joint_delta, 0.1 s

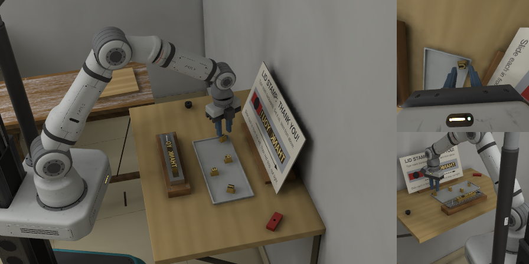R joints -27 31 94 0 55 76, 564 257 50, 0 0 -100, 76 66 0, 28. Torso joints 413. Camera 725 -1154 1242, -13 75 -64, 99 13 -5

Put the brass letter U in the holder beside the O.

R499504506500490501500
